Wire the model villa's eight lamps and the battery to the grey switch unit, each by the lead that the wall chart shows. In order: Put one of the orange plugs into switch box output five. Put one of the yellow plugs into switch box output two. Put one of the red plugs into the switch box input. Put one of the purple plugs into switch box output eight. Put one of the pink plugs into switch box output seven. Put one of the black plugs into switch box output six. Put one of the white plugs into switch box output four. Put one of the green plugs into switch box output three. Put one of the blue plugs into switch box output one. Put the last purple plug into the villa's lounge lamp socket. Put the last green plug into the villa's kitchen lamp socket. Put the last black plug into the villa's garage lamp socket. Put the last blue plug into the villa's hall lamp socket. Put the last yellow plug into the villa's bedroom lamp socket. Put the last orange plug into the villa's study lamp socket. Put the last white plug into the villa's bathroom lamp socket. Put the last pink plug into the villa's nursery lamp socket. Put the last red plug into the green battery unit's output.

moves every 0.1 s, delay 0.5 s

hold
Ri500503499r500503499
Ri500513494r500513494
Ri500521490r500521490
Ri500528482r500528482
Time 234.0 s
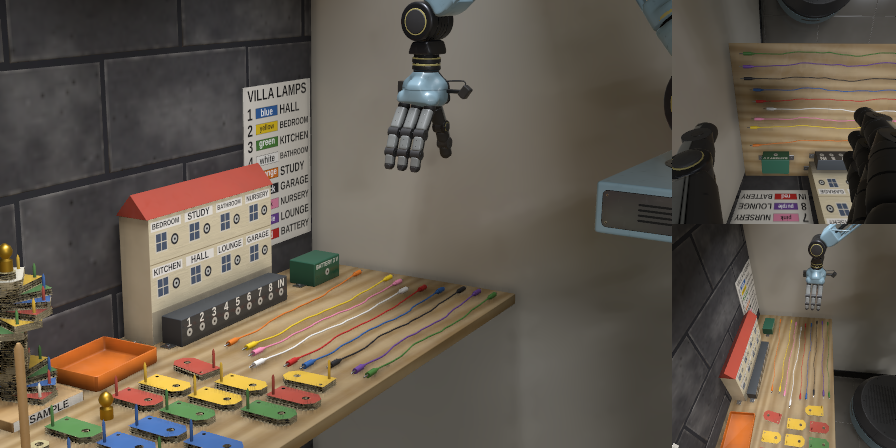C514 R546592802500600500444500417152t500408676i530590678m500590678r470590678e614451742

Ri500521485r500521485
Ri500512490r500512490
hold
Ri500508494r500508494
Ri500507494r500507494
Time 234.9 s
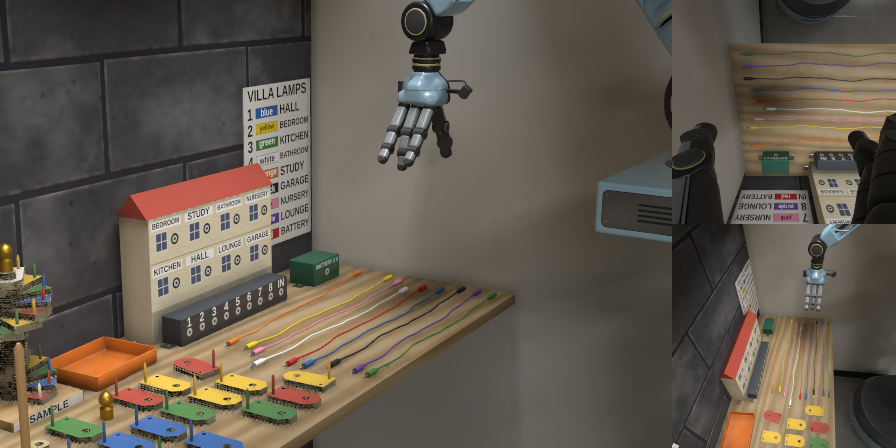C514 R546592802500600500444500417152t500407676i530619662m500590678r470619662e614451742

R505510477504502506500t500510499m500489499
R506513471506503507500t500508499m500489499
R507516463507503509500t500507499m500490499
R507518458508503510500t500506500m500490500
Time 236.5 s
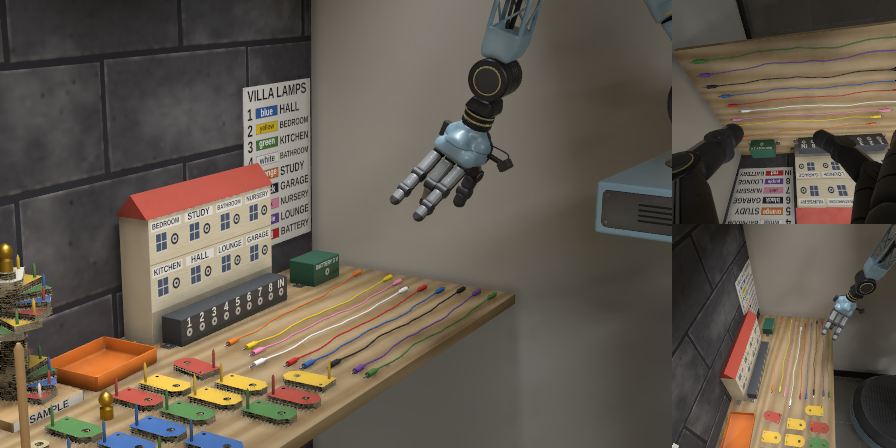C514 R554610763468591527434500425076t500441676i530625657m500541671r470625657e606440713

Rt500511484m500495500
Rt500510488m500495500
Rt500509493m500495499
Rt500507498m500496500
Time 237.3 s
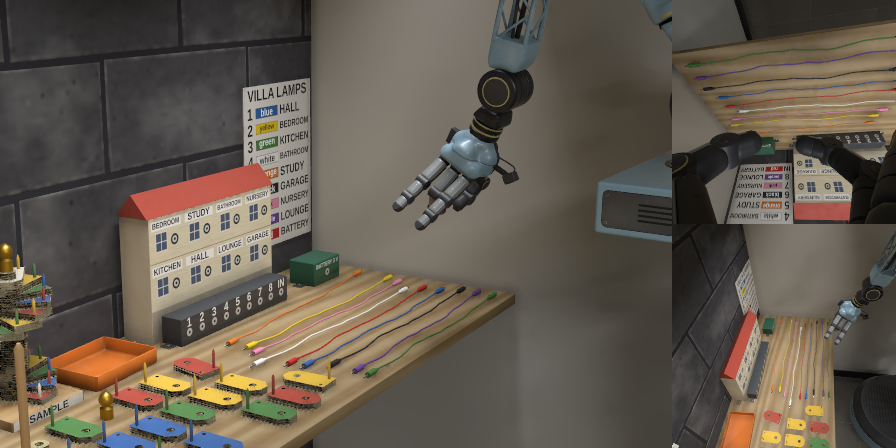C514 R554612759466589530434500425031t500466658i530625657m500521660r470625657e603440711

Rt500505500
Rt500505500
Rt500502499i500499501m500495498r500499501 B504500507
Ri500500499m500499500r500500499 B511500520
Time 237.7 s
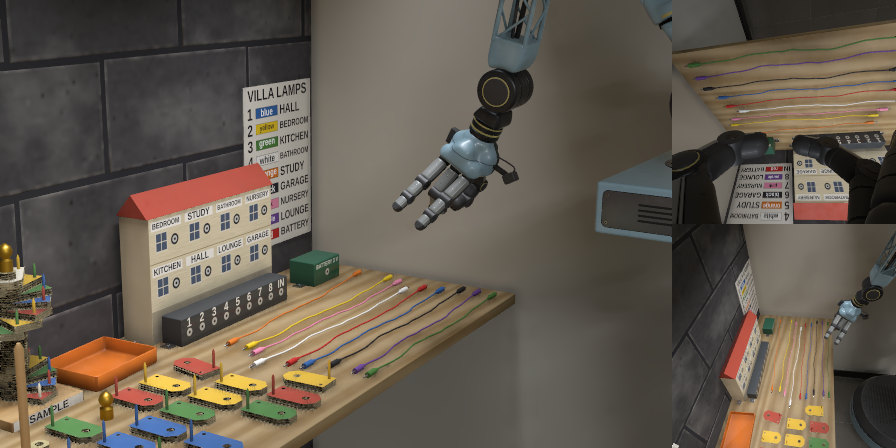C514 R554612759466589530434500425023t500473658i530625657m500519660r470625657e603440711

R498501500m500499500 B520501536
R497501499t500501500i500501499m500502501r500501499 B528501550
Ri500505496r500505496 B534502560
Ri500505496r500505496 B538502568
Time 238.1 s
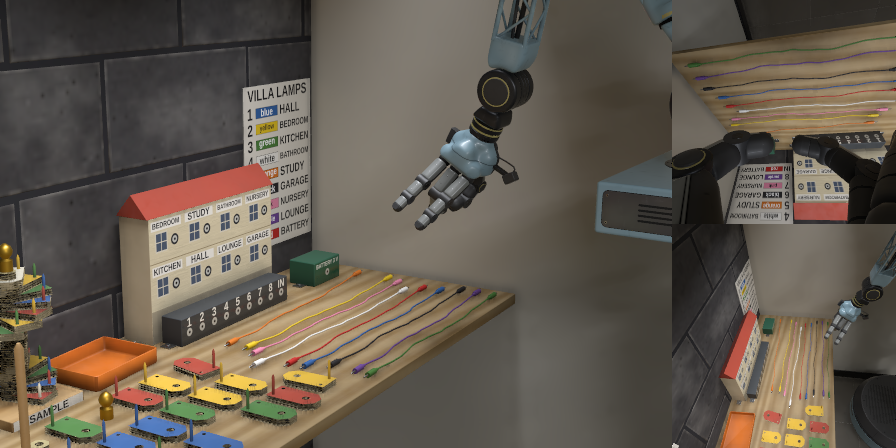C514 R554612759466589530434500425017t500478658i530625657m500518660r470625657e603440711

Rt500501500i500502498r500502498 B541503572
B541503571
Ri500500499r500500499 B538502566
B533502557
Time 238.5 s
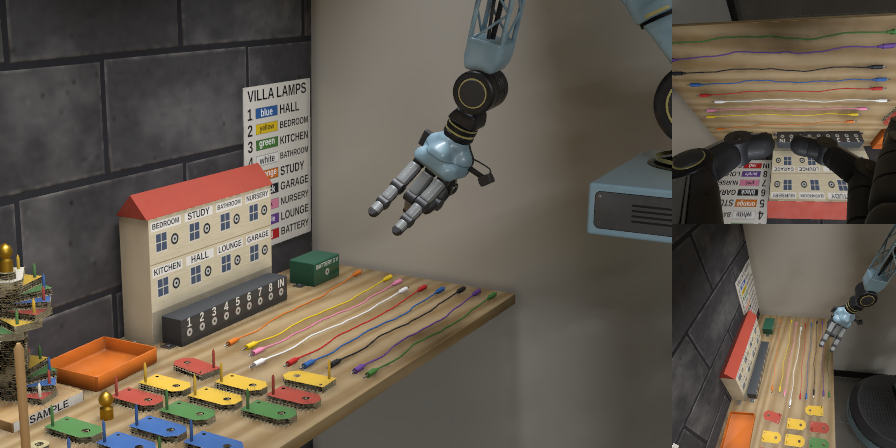C514 R534612749462589525444500417016t500478658i530622659m500518660r470622659e589440708

Ri500504496r500504496 B526501547
Ri500503497r500503497 B518501533
Ri500503497r500503497 B509500516
R502499502
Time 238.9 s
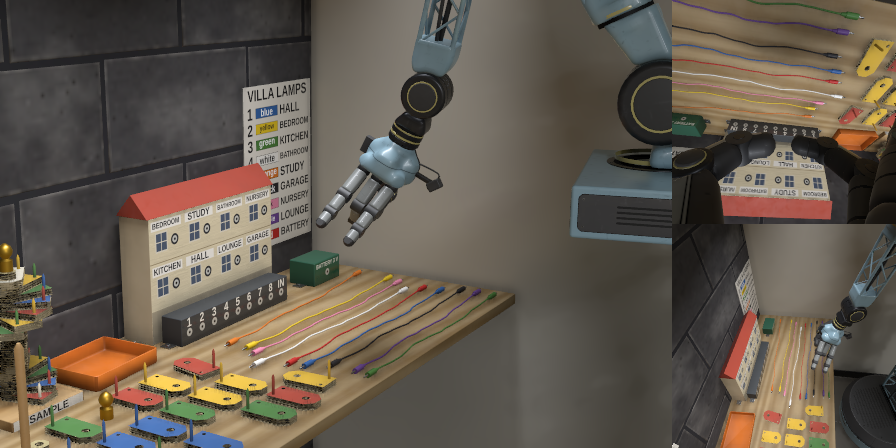C514 R506612728458589517461500408016t500479658i530622659m500518660r470622659e568440699

Ri500503497r500503497
Ri500503497r500503497
Ri500503497r500503497
Ri500503497r500503497
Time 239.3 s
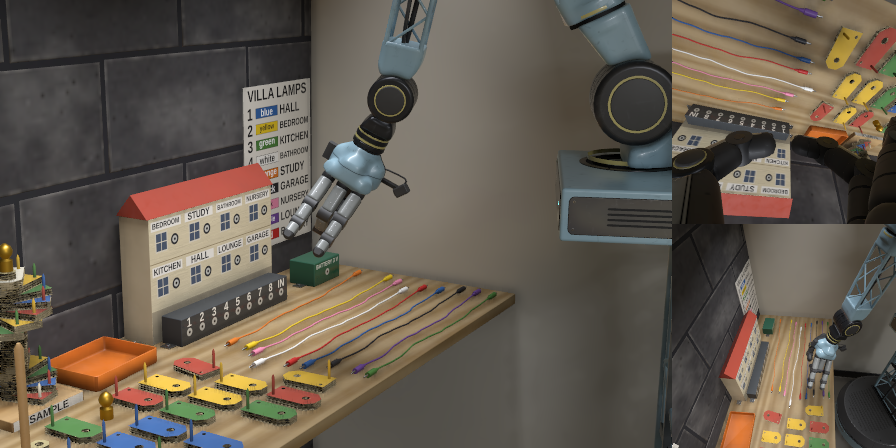C514 R494612716457589513470500404016t500479658i530620661m500518660r470620661e558440693

Ri500503497r500503497
Ri500503497r500503497
Ri500504496r500504496
hold
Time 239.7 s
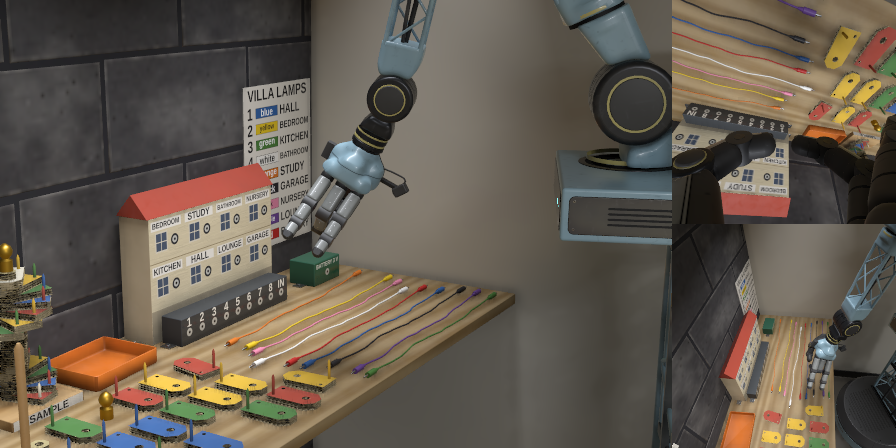C514 R494612717457589513471500404016t500479658i530618663m500518660r470618663e558440694

R500500500i500506495r500506495
R501500502
R503500508500502500500
R508500517500504500500i500505496r500505496
R513499530500506500500i500505496r500505496
R518499541500509500500i500505496r500505496
R522499549500511500500i500505496r500505496
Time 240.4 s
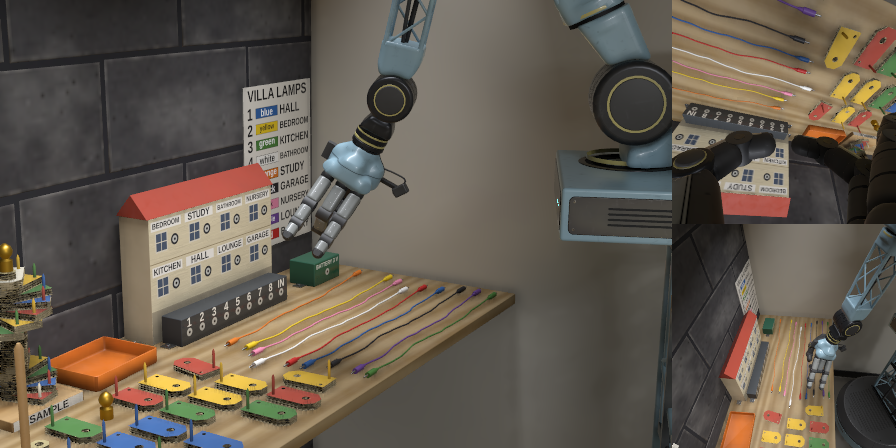C514 R495612717457589513471500404016t500479658i530617664m500518660r470617664e559440694

R523500550500511500500
R522500548500510500500
R518500542500509500500i500502498r500502498
R513500530501507500500
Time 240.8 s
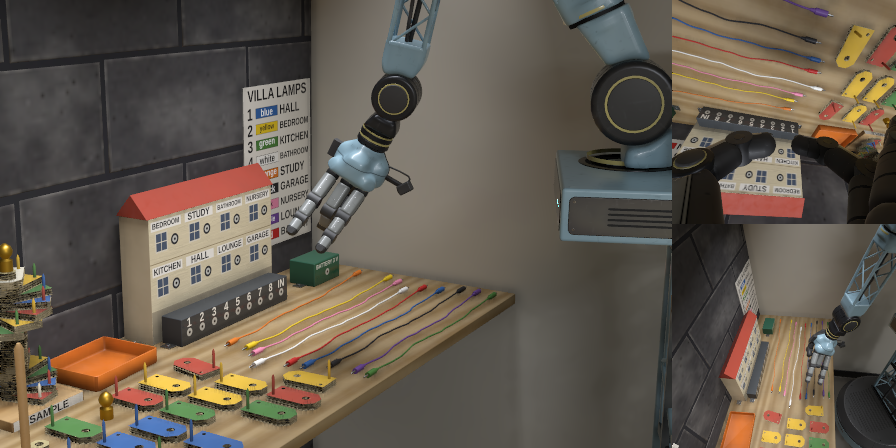C514 R499612728458589517463500407016t500479658i530622660m500518660r470622660e560440699

R507500517501504500500
R503500506
hold
hold
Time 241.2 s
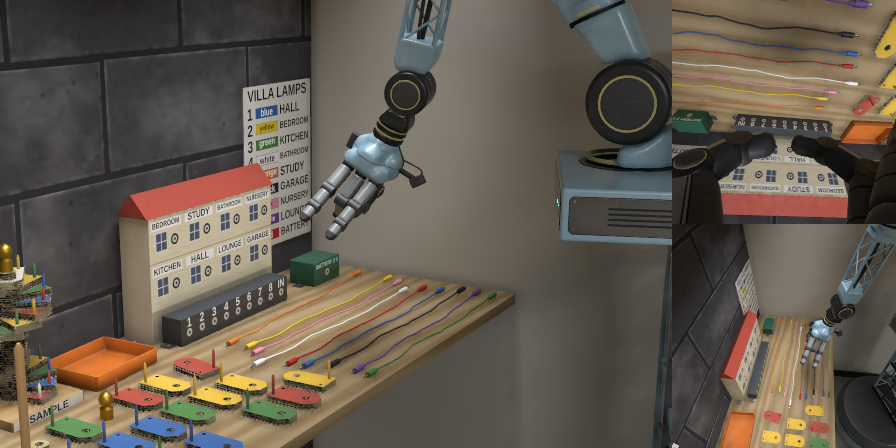C514 R508612747460589522450499413016t500479658i530623659m500518660r470623659e564440709

R500500500
hold
hold
Re498499503
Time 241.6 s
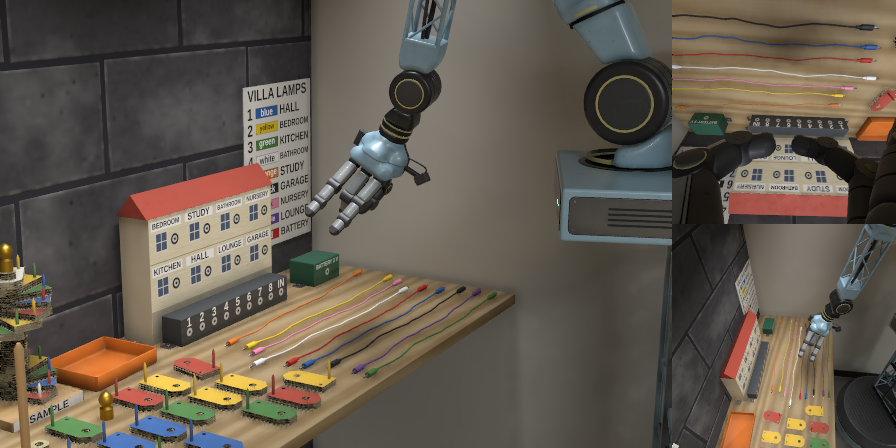C514 R509612752461589524447500415016t500479658i530623659m500518660r470623659e564440711

Re495498504
Re491497505
R500501500e487497505
Re485496506
Re483496507
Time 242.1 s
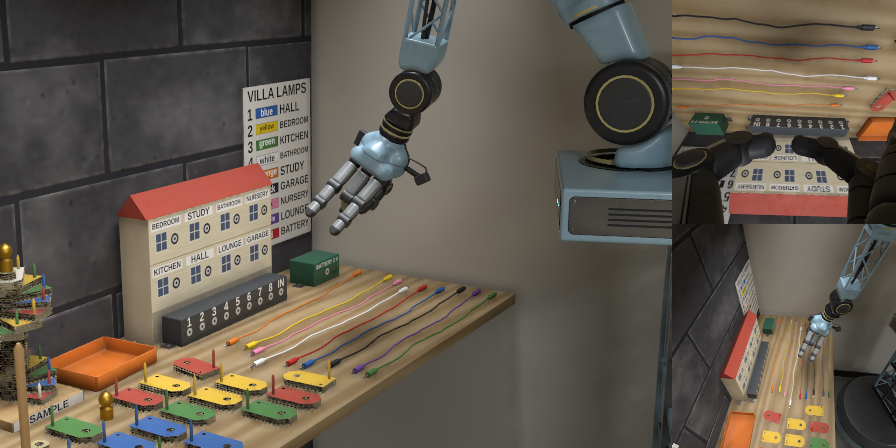C514 R509612752461589524447500415016t500479658i530623659m500518660r470623659e564440711

Re482496508
Re480496508
Re479496509
Re478496509
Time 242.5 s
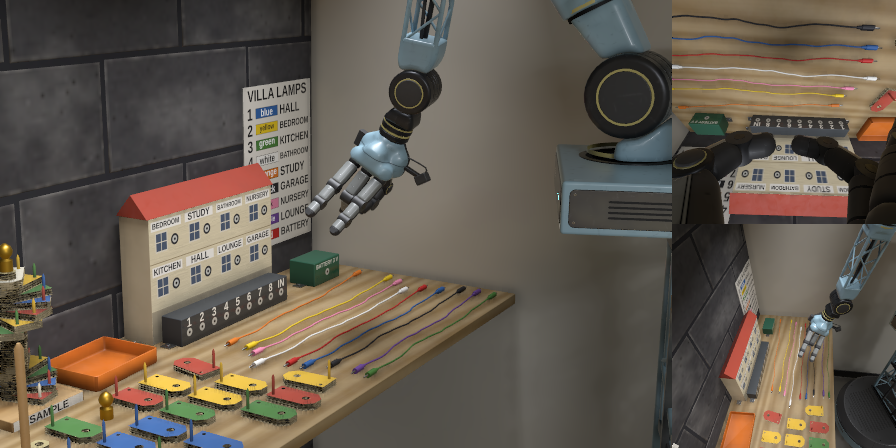C514 R509612752461589524447500415016t500479658i530623659m500518660r470623659e559439713

Re478497509
Re479497509
Re480498509
Re481498508
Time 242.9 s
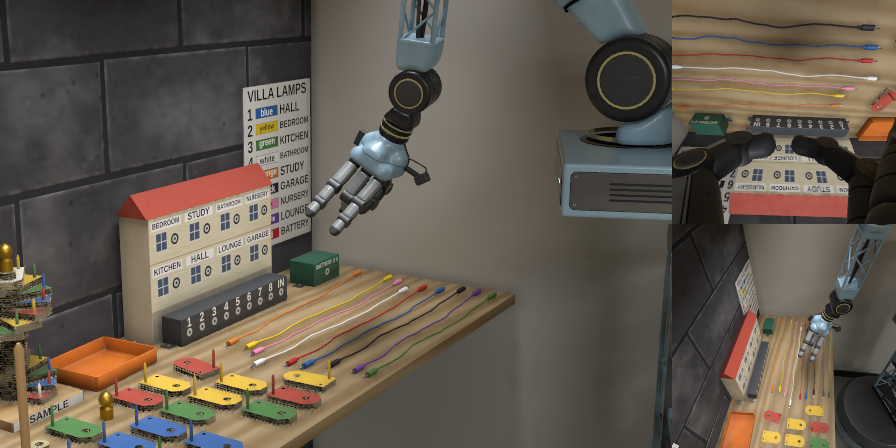C514 R509612752461589524447500415016t500479658i530623659m500518660r470623659e552437716

Re482498508
Re482499508
Re482499508
Re483499507
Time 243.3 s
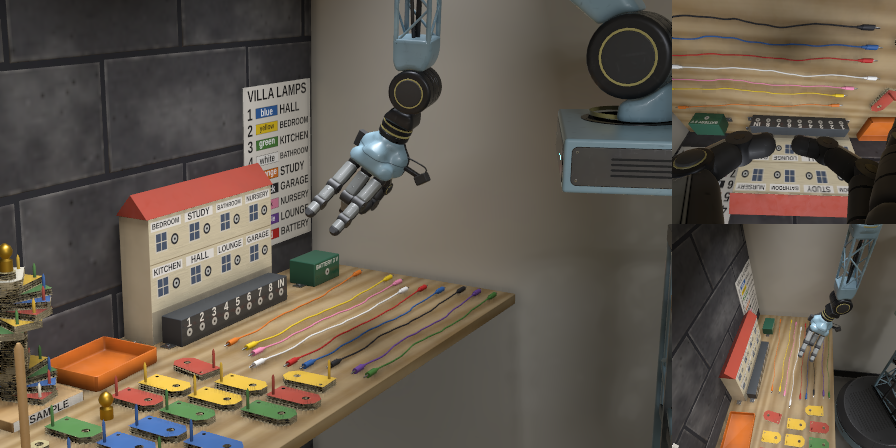C514 R509612752461589524447500415016t500479658i530623659m500518660r470623659e543436719

Re485499507
Re487499506
Re490499505
R500499500e492499503
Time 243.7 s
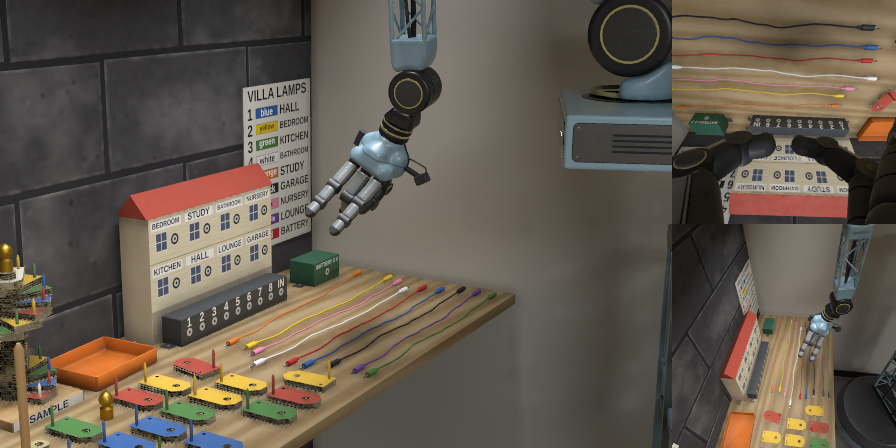C514 R509612752461589524447500415016t500479658i530623659m500518660r470623659e536435723

Re494499502
hold
hold
hold
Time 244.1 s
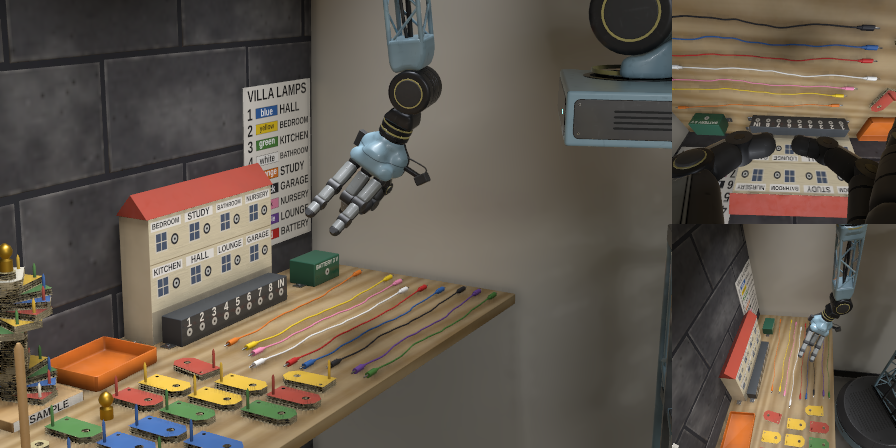C514 R509612752461589524447500415016t500479658i530623659m500518660r470623659e531435725

hold
R496503499500497500500t500499500m500502500
R490509498500493501500
R480518497500487503500
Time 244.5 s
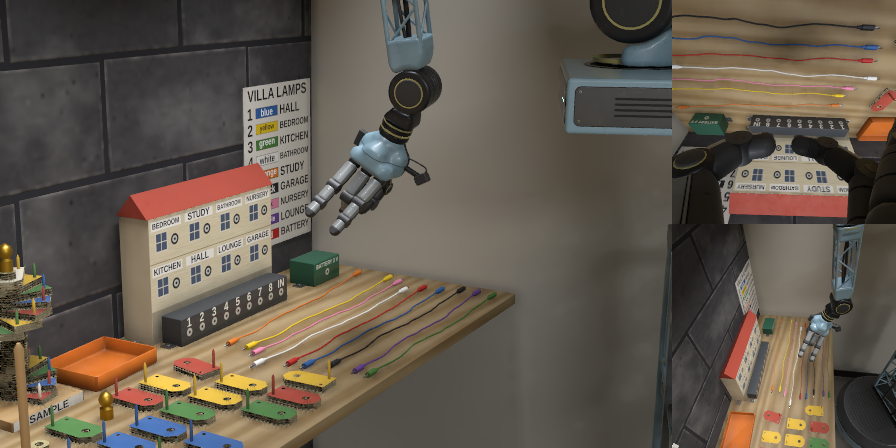C514 R509612752461589524447500415016t500479658i530623659m500518660r470623659e529435726

R471526497500481505500
R466532497499476505500
R462535496498473506500
R461536496498472506500
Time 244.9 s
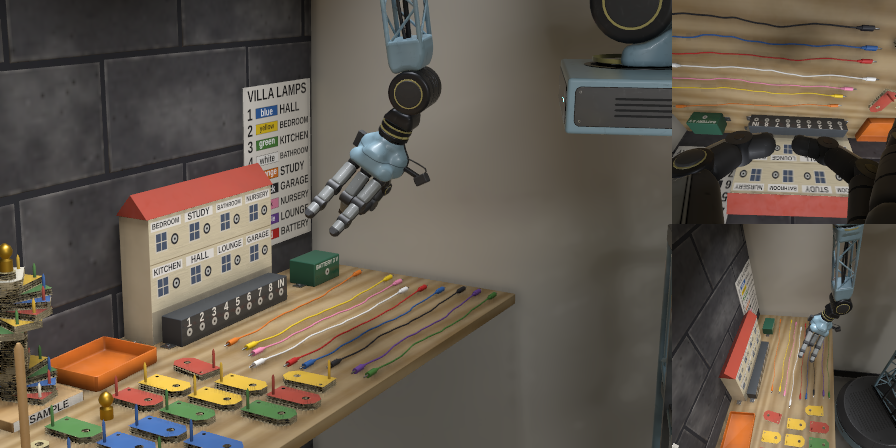C514 R508613751460589522451500413018t500478658i530623659m500519660r470623659e528437727

R460536495497472506500
R461535496497473506500
R462534496496474506500e509544543
R465532497496476505500e510543539
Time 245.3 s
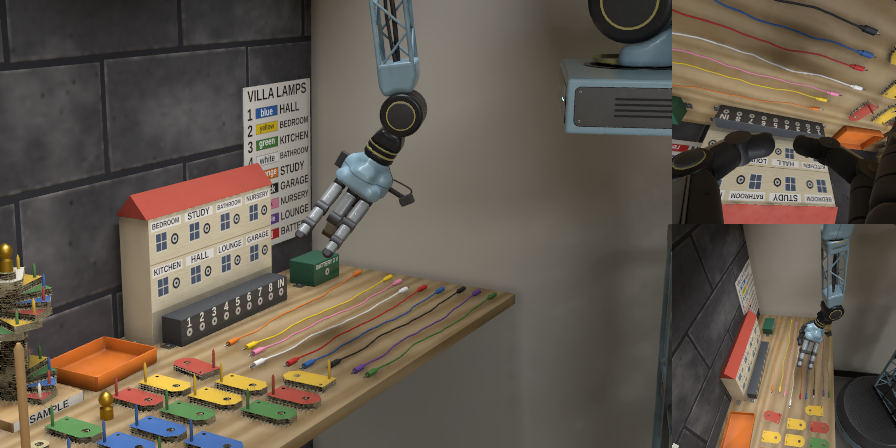C514 R495625749450586508479497402019t500478658i530623659m500520660r470623659e525450737

R466529498496477504500e503542525
R467528498497478504500e487541500
R466529497496478504500e478545487
R469528496496479503500
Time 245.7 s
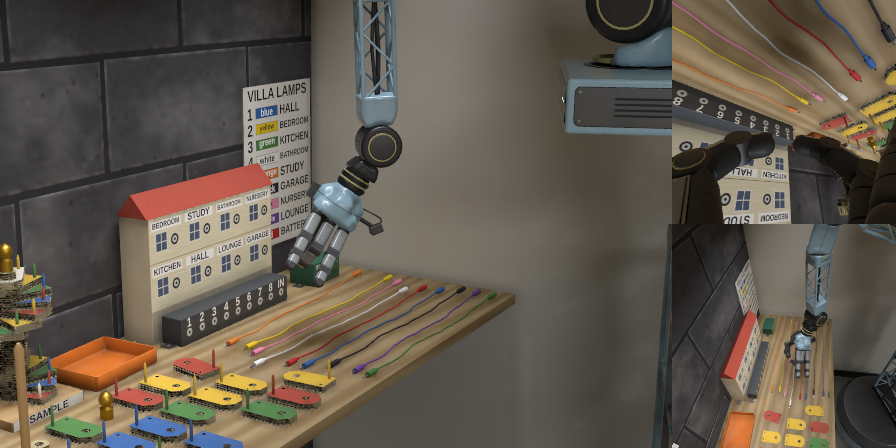C514 R479640746445582485517493402019t500478658i530623659m500520660r470623659e525467751

R477522498497484502500
R486513499498491501500
hold
R498501499500499500500
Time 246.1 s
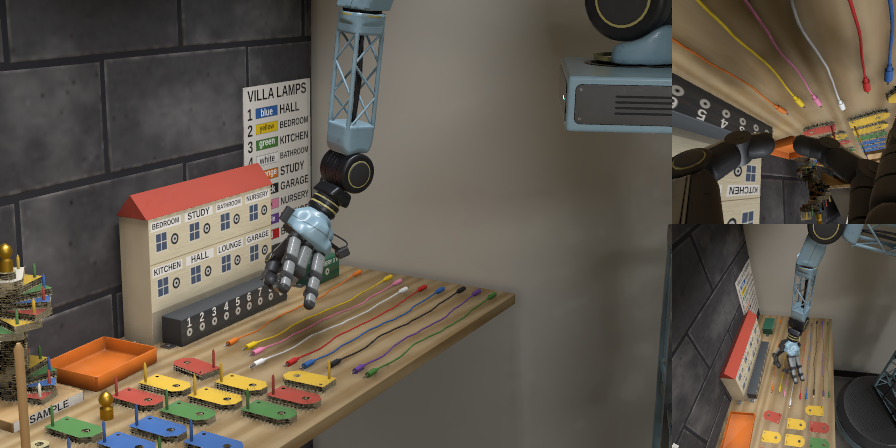C514 R465651745449578464547490412019t500478658i530623659m500520660r470623659e521484754

hold
hold
R497503498
R494507496499500500500
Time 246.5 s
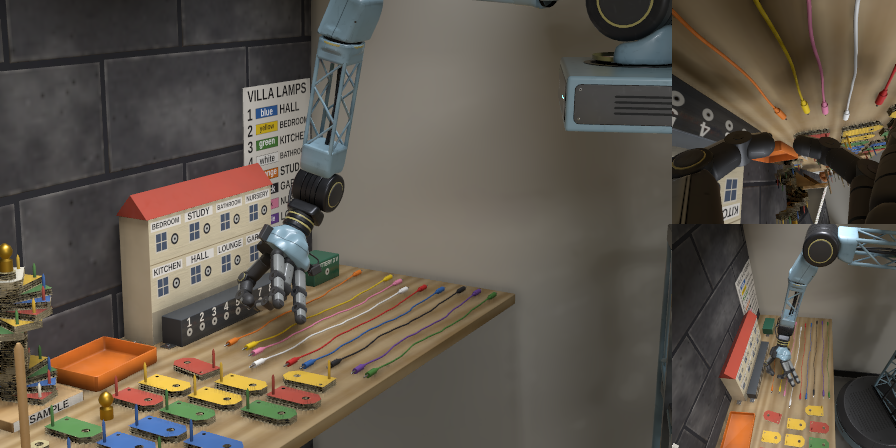C514 R459658744455576454560488421019t500478658i530623659m500520660r470623659e518495751

R490514492497499498500
R487519490496499497500
R485522489497499497500
R487523490497500498500
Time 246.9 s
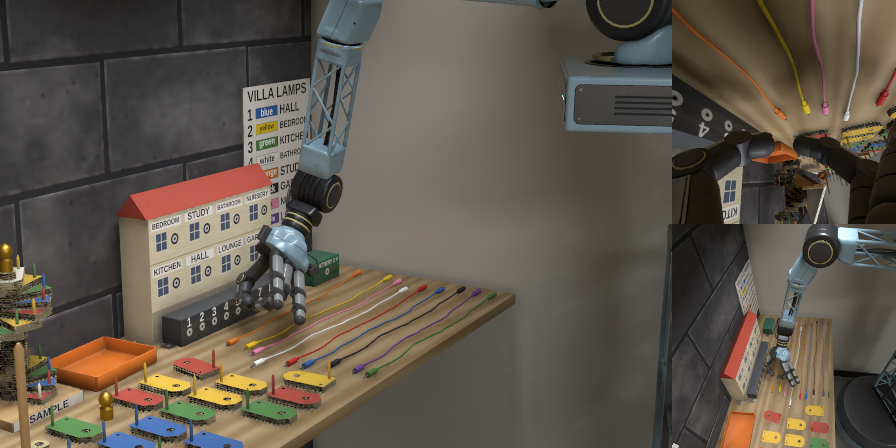C514 R458658744455576454561488421019t500478658i530623659m500520660r470623659e517496751

R492519493
R497514496500499500500
R505507494500492500500
R511502491500483500500
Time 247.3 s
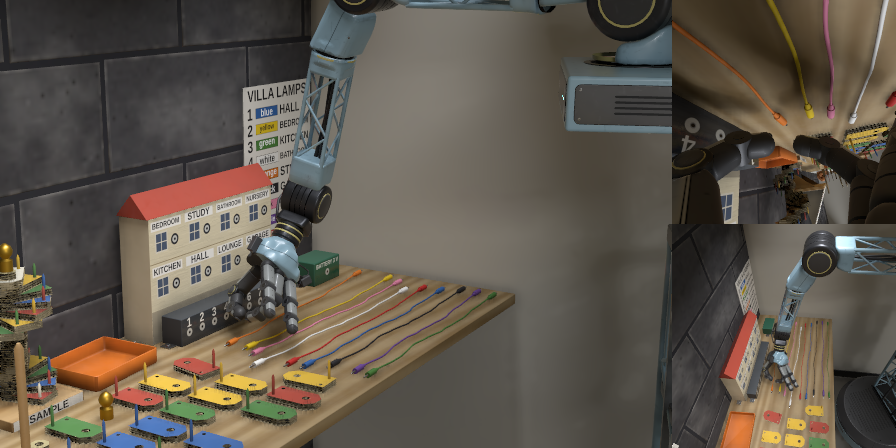C514 R453665740458575450561482423019t500478658i530623659m500520660r470623659e514505747

R514500490500473500500
R513500492501468501500
R508501496503477503500
R503503500504490506500
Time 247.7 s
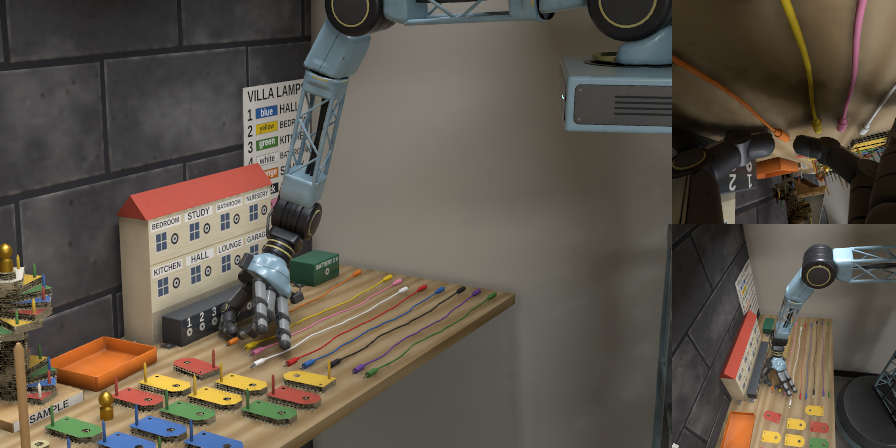C514 R452671737461575447564481426019t500478658i530623659m500520660r470623659e513512745

R501503502503498505500
Rm500502502
hold
Rm500503503
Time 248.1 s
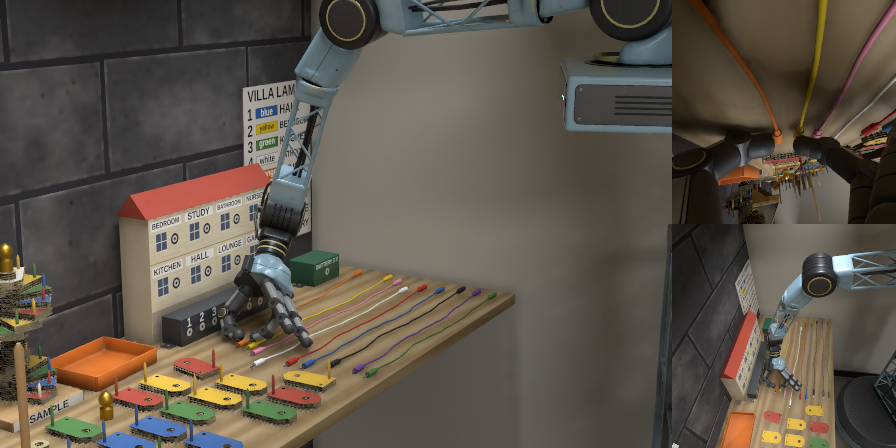C514 R457671734481575437587483453018t500478658i530623659m500519659r470623659e510517739

hold
Rm500504504
hold
hold
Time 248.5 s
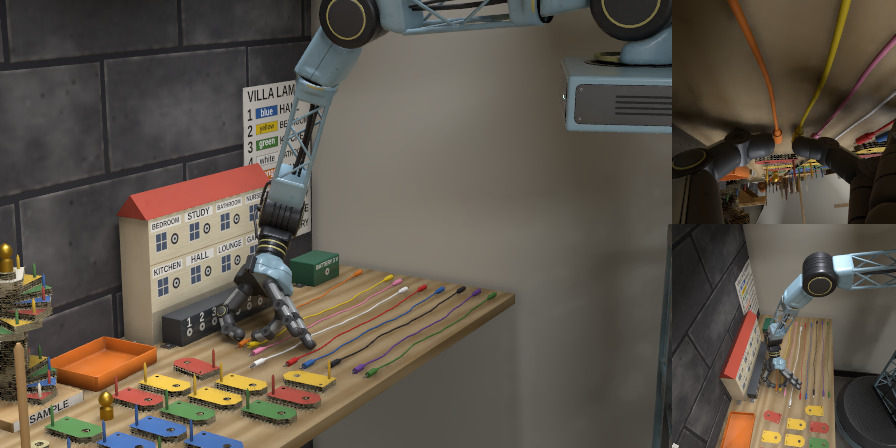C514 R457671734479576439588488454017t500478658i530623659m500518658r470623659e510516740

Rm500505504
Rm500505504
hold
Rm500505505
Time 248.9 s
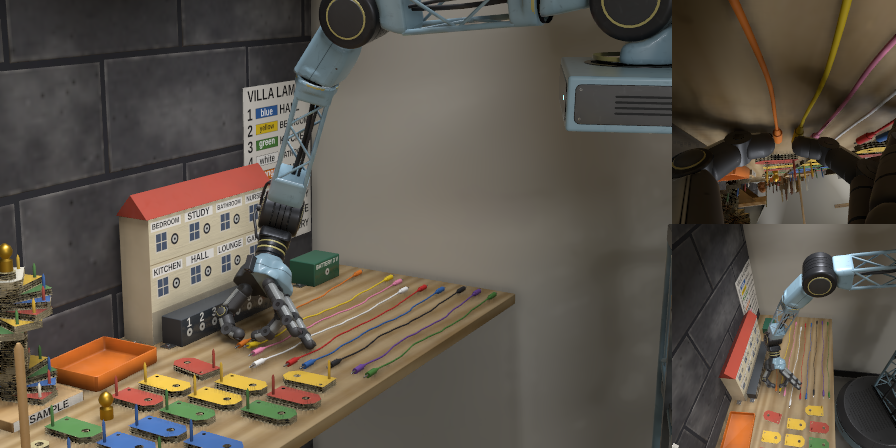C514 R457671734479576439588488454018t500478658i530623659m500519659r470623659e510516740

hold
R501504500t500503500i500502498m500500502r500502498
R500505501t500505500m500495500
R499506502500500501500
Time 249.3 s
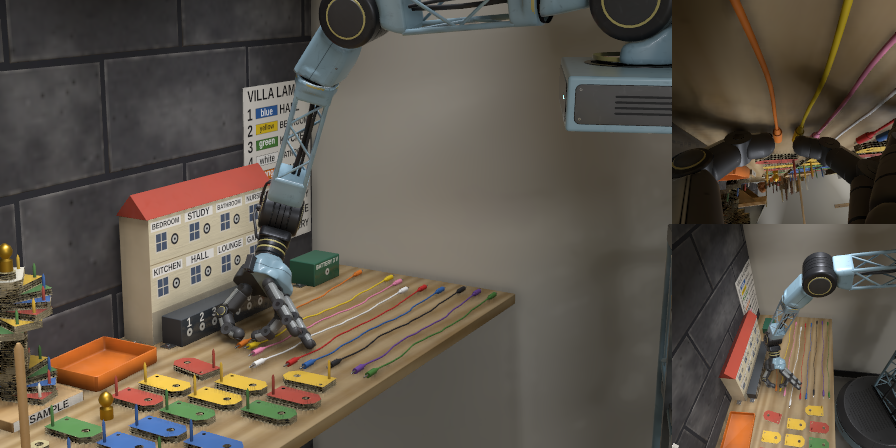C514 R457671734479576439588488454018t500478657i530623659m500520659r470623659e510515740

R499505502m500496501
Rt500503500m500497502
Rt500503500m500498502
Rt500503500m500498502
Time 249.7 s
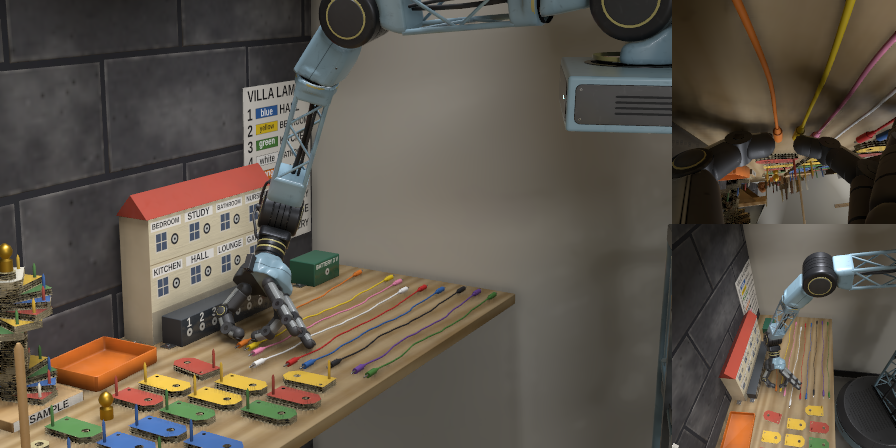C514 R457671735479576439588488454015t500480657i530622659m500518659r470622659e510516740

Rt500504500m500497501
Rt500501499m500499500
Rt500507496i500499500m500489494r500500499
Rt500513491i500496503m500480486r500496503
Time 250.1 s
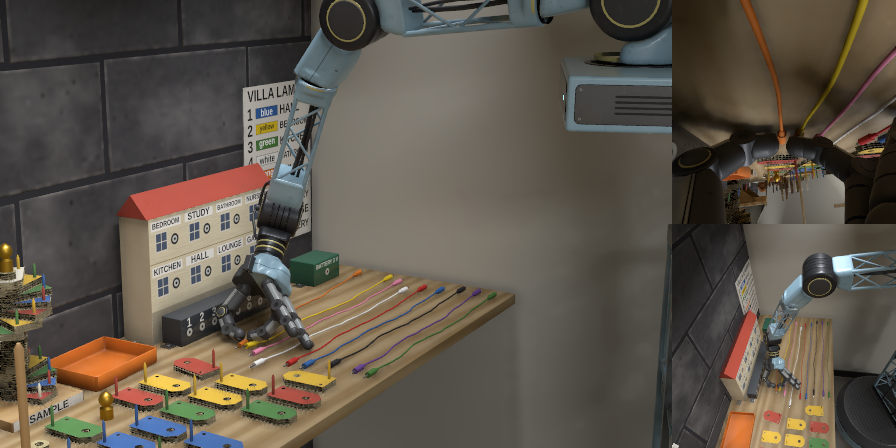C514 R456672735479576439588488455005t500483658i530622659m500512659r470622659e510517740

Rt500516489i500493506m500475483r500493506
Ri500492506m500476483r500493505
Rt500518488i500492506m500475483r500495504
Rt500519487i500491506m500475483r500496503
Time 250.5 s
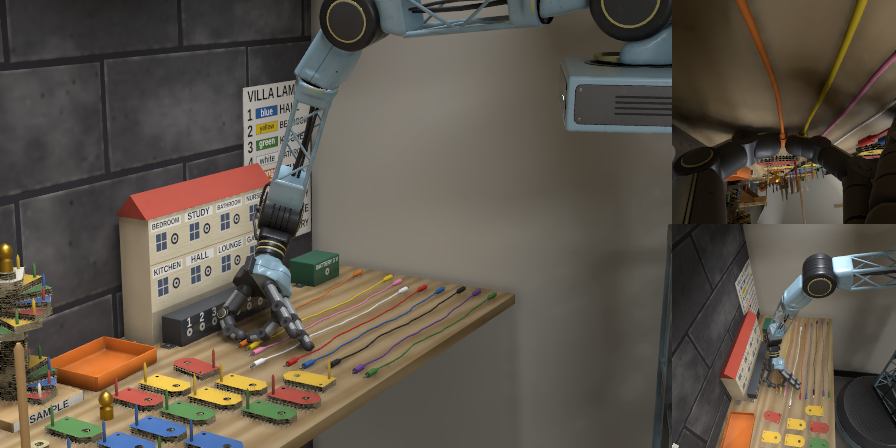C514 R456672735478576439588488455003t500484658i530621660m500511659r470621660e510517740

Ri500492506r500494504
Rr500496502
Ri500503497r500506495
Ri500511490r500511492
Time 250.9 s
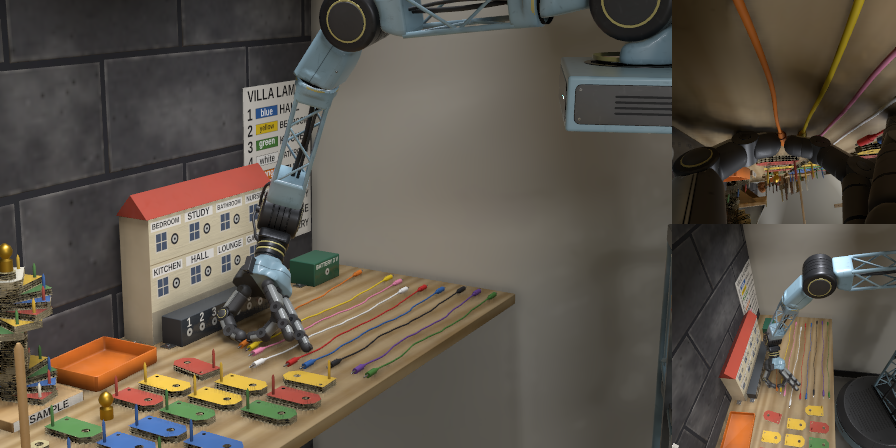C514 R457672735479576438588488455003t500484659i530617663m500510659r470612668e510517740

Rr500514489
Ri500514487r500513489
Ri500504496
Ri500499501
